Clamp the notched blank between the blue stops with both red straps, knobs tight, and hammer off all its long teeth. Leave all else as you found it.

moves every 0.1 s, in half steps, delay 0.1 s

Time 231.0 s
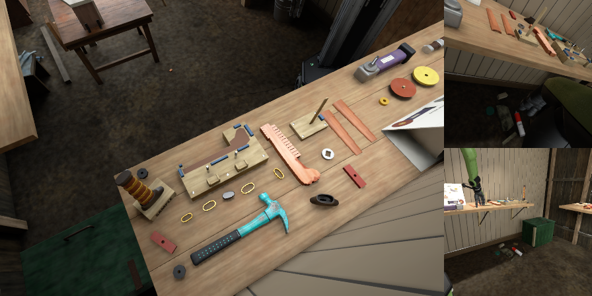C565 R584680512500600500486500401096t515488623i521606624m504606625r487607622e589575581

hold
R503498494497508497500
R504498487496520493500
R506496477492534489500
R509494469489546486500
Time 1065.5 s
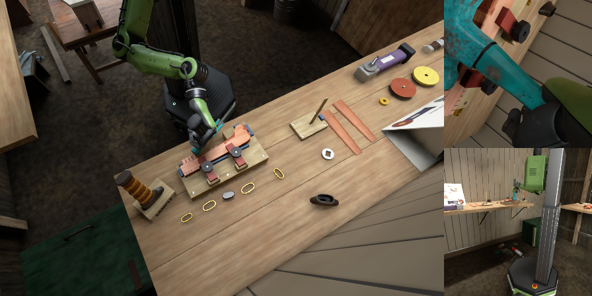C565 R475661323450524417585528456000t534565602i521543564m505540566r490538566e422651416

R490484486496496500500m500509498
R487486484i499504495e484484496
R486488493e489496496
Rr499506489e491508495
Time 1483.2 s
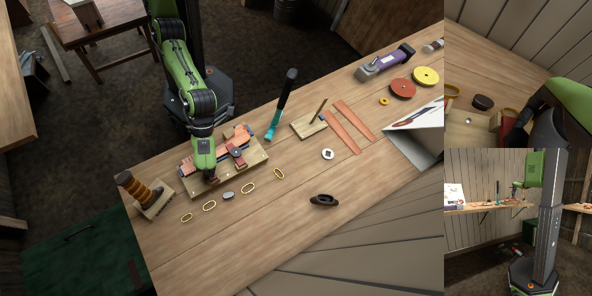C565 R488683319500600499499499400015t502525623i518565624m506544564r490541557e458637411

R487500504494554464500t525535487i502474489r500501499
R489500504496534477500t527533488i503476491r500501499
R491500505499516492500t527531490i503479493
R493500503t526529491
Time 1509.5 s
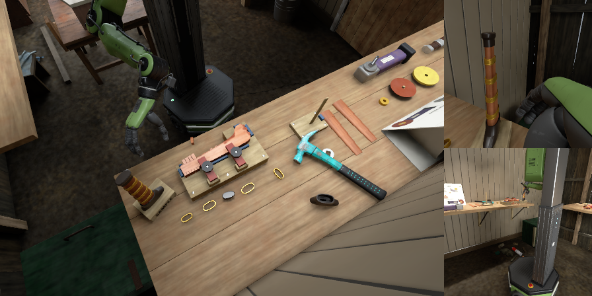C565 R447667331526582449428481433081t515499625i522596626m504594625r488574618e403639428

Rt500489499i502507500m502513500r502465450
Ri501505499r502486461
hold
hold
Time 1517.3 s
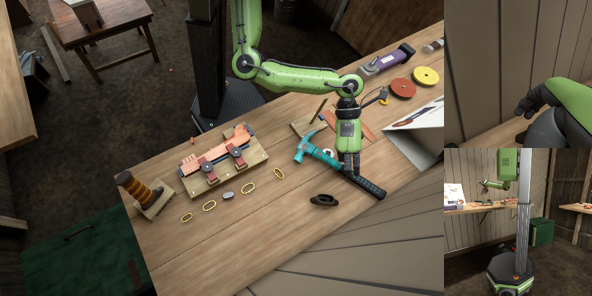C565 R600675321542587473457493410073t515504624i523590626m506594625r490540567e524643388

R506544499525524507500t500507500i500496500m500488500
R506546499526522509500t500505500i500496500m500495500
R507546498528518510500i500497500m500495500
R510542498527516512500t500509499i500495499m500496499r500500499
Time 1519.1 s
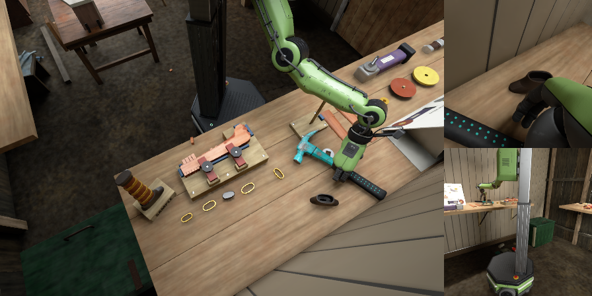C565 R604697321528596499438518424054t515512624i523581625m506581625r490540566e551638392

R505524504500498497500
R502514501
R500506500498500499500
R500500500
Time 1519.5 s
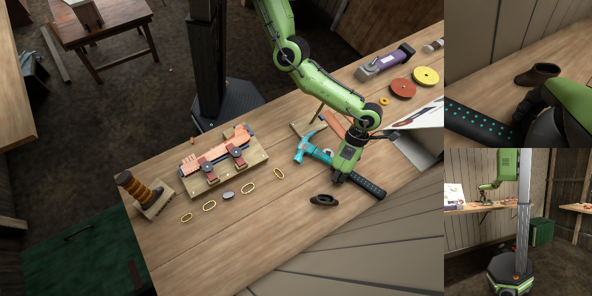C565 R604701322530595500439519423054t515512624i523581625m506581625r490540566e552638393

Rt500505500i500496500m500496500
Rt500506500i500495500m500495500
Ri500495500m500495500
Rt500504500i500495500m500495500
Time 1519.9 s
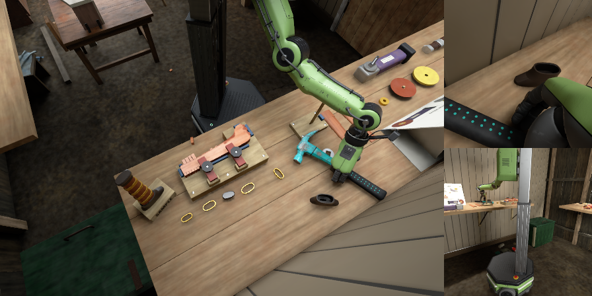C565 R604701322530595499439519423044t515517624i523576625m506576625r490540566e552638393

Rt500503500i500495500m500495500
Rt500503500i500495500m500495500
Rt500503500i500495500m500495500
Rt500503500i500495500m500495500
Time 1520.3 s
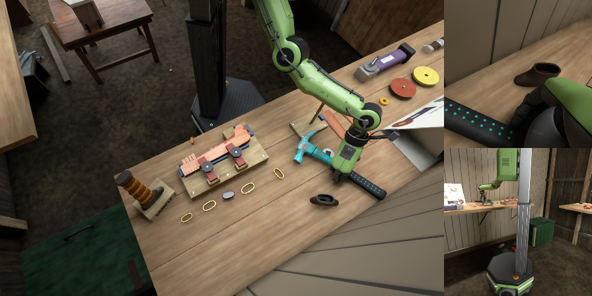C565 R604701322530595499439519423034t515521624i523570625m506570625r490540566e552638393

Rt500503500i500495500m500495500
Rt500499500i500495500m500495500
Ri500495500m500495500
Ri500499500m500495500
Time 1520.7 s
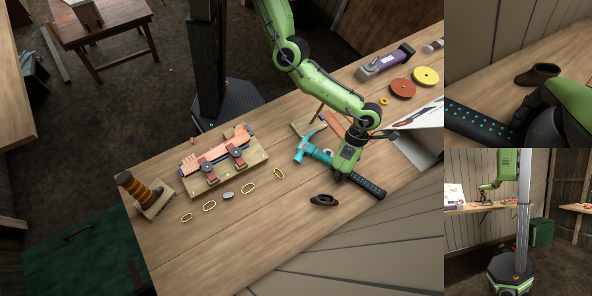C565 R604701322530595499439519423029t515520624i524565626m506564626r490540566e552638393

Rt500508499i500497499m500498499r500500499
Rt501521495i499492497m500494496r500500497
Rt503531491i498486495m499489494
Rt503531490i498485495m499486494r500500497
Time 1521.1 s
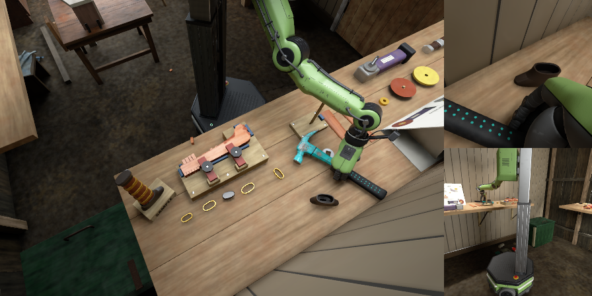C565 R604701322530595499439519423026t515523624i524564625m507563625r490540564e552638393

Ri498484495r500500497
Rt503530490m499485494r500500497
Rr500500497
Rr500501497
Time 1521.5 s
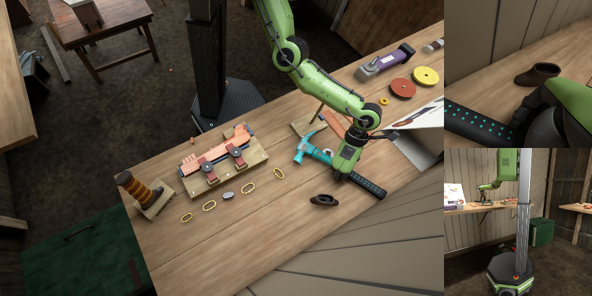C565 R604701322530595499439519423025t515524624i524564625m506563625r490540560e551638393

hold
R500498500r500501497
R498490496494502498500
R495482493488502493500
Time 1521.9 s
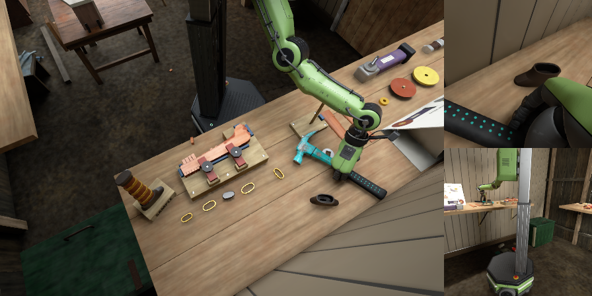C565 R604700321531595498439518423025t514523624i524564625m506563625r490542557e550639393

R495474493485502490500i497484494r500501499
R494472498485500490500
R493470502483500489500
R492470504482502488500
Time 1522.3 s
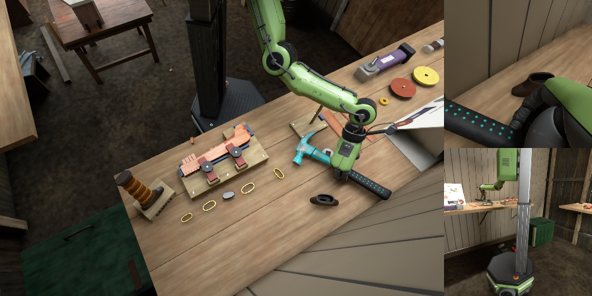C565 R603696320536593488439514422025t515524624i523564626m505563626r490543556e544643392

R488470506483504486500
R486472507484504485500
R484470507484504485500
R481466510485506483500
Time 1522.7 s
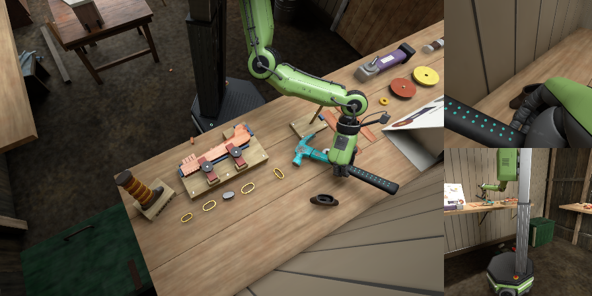C565 R601688320547585475439510422025t514523624i523563625m505563625r490543556e530646391

R479462514485506483500
R477462515485506483500
R472462516487506484500
R466464516489508486500
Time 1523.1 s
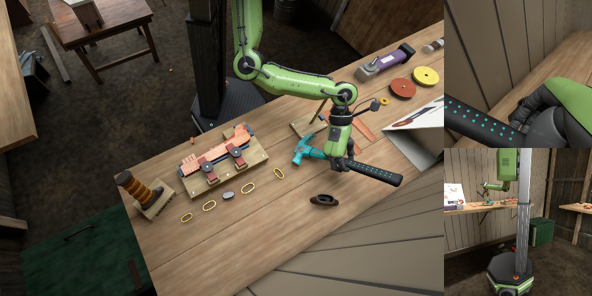C565 R597681322555576465437510423025t514524624i523563625m506563626r490543556e521646390

R464466519489508488500
R464468522490508490500
R467470525492506494500
R470474524494506495500
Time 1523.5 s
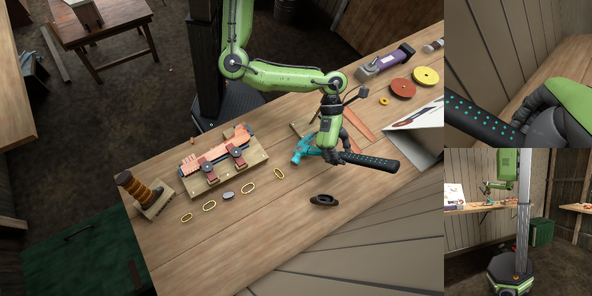C565 R590672325560567456434509425025t515524624i523563625m506564626r490543556e507640385

R479488519497504497500
hold
R496506505502502501500
hold
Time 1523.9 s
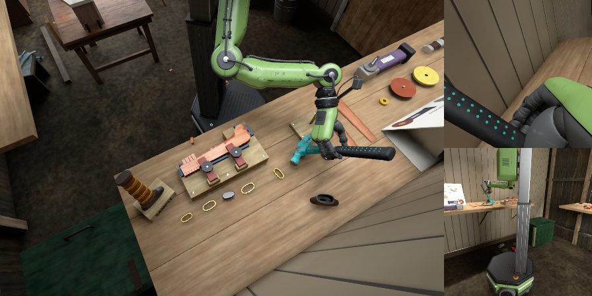C565 R588669327561565454434509426024t515524624i523563625m506564626r490543556e504638384

R496504505
R482498503498506499500m500484492r500501500
R468492505497512497500
R461486507495516496500
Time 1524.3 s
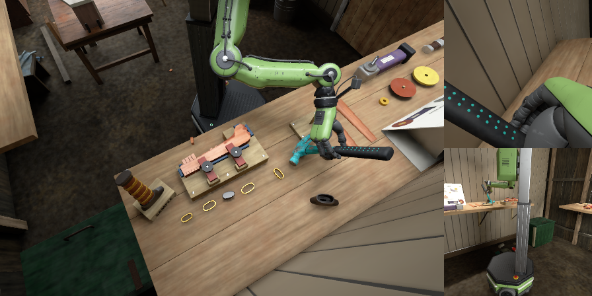C565 R585668326560563450431509428024t516524624i523563625m507564626r490543556e502636383

R460484511494514498500
R464482519496512499500
R469484529496510502500
R472486534497508503500
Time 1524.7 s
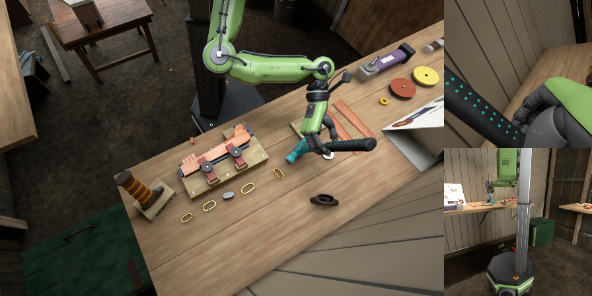C565 R578665329557560444426508434024t516524624i523563625m507564626r490544556e498632381

R472488537497508503500
R474490535497506503500
R478492534500506503500i499486495m498484492
R488496521500504503500
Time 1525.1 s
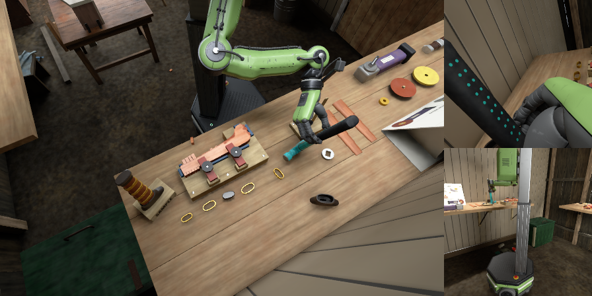C565 R571662337552560439422505438024t516524624i523563625m507563626r490544556e494628380

hold
hold
hold
hold
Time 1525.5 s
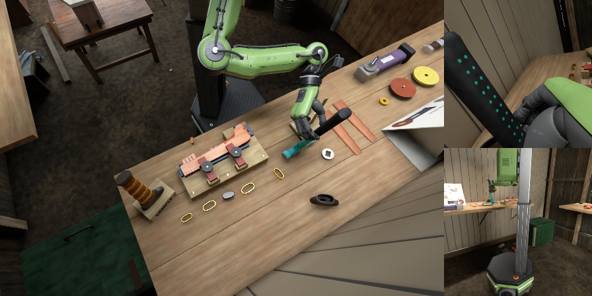C565 R571662338551560439422504438023t516525624i524561624m506563625r490544556e494628380

Rt502535487i497486495m499482491
Rt503541482i497482493m499479489
Rt503542481i497481493m499478489
Rm500478488
hold
Rt502536485i497485494m499481490
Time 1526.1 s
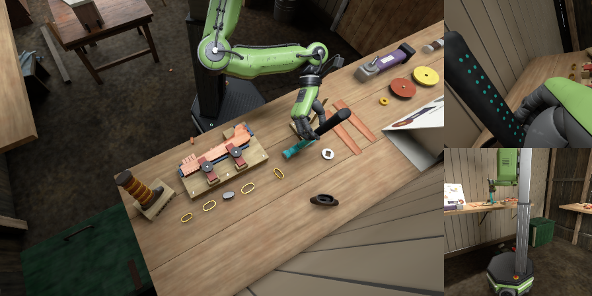C565 R571662338551561439422504438022t516525624i524561625m506563625r490544556e494628380

Rt501530489i497488495m499483492
R500492500e498490499
R500480500e498478499
R500464500t502532488i498486495m499482492e498464499
R500450503t503536485i498485494m499480490e501454498
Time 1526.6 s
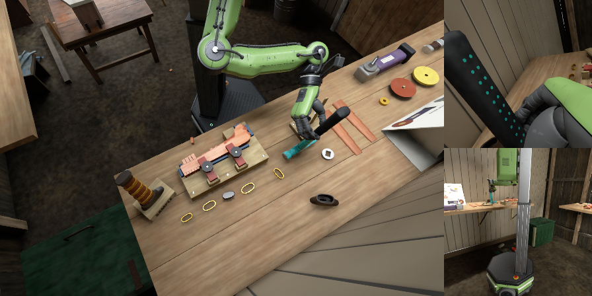C565 R571660337551561439422504438022t514525624i523561624m506564625r490544556e494625380

R498436506t505539482i498485494m499477488e503448497
R499436504t506541481m500475487e503448497
R497442503t504534484i498487495m498475487e501450498
R497448503t502521490i497483492m498490496e500454500
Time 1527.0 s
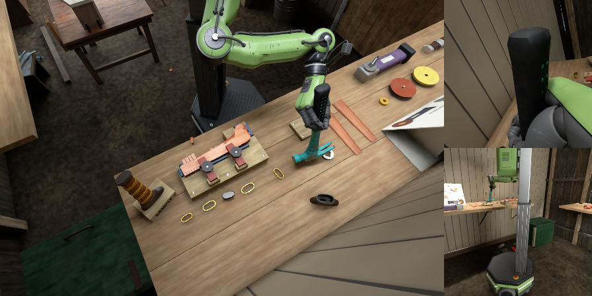C565 R571649338551560438421504438000t516544618i522552621m506549619r490544556e495616380

R500448503t503523489i497481491m499488495e500454500
R502450501t503526487i496482491e500454500
R499450502t504528486i497482492m497488494e500452500
R497448503t504529485m498487493e500454500
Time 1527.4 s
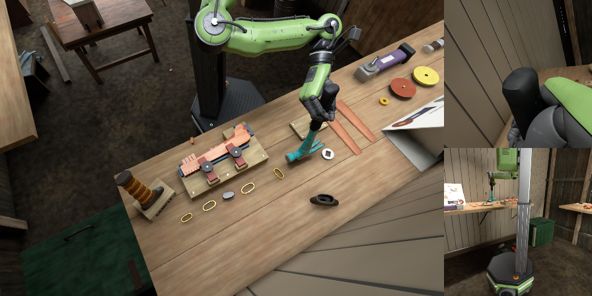C565 R571638338551560438421504438000t515541620i522548621m507548620r490544556e495604380

R497450503i496482491m498486492e500454500
R499454504t504531484i496482490e500456500
R500462503i496482490m498486491e497458503
R499476502e497472503
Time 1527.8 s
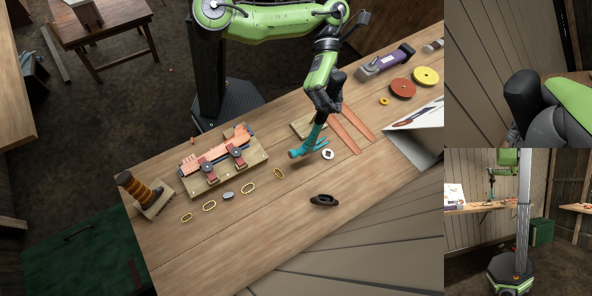C565 R571629338551560439421504438000t515540621i522547622m506547621r490544555e494594380

Rt505532483m498485490
R499496504
hold
hold
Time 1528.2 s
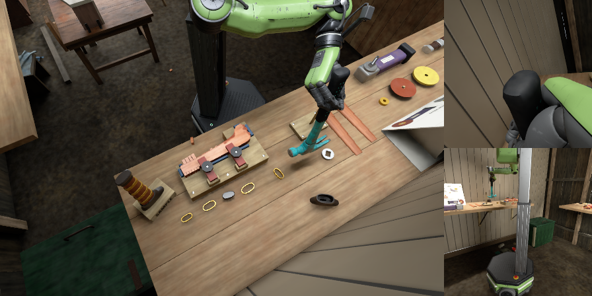C565 R571627338551561439422505438000t515540621i522547622m506546621r490544555e494593380

hold
B499500498
Rt504532484i495482490m498485490 B498500488
B495500474
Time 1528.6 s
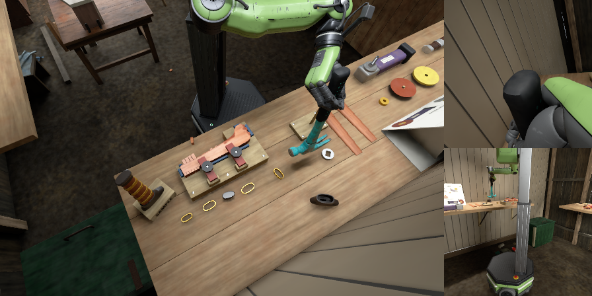C565 R570627337551561439421505439000t515540621i522547622m506546621r490544555e493593381

R496496502 B492500458
R490496503 B490500447
Ri495481489m498484489 B489501439
B488501433
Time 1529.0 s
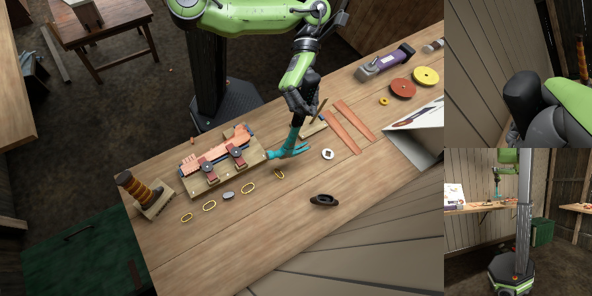C565 R544627332542560432414505450000t515540622i522546622m506546621r490544555e471593386

R501494503499500502500 B487501430
B487501431
B488501434
Rt504533483i495481488m498484487 B490501442
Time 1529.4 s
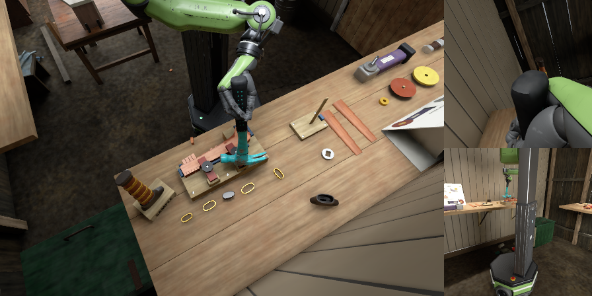C565 R508627330530560426406505466000t515539622i522546623m506545621r490544555e449592395

R502496507 B493501452
B495500465
B498500479
R506496499
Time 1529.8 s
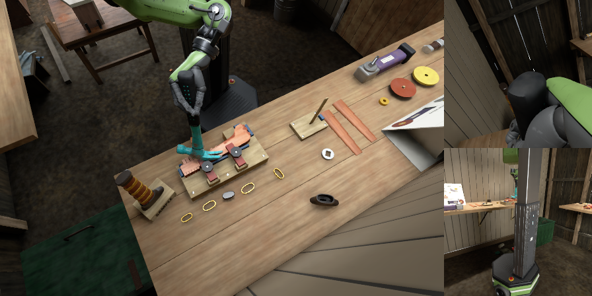C565 R480627334518560422402504480000t515539622i522545622m506545621r490544555e432592406

R506496499
R506496501500500500500
Rm498483487
hold
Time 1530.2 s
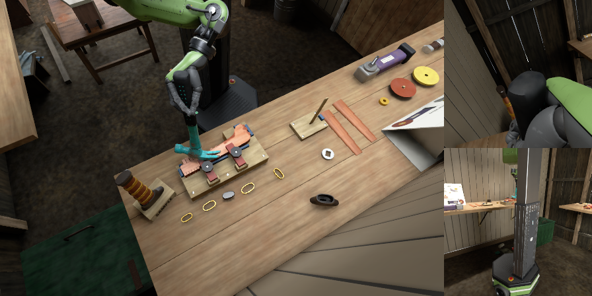C565 R480627334517561422402504481000t515539622i522545622m506545621r490544555e431593407

hold
hold
hold
R524504511503490496500t504533483i495481488m498483485
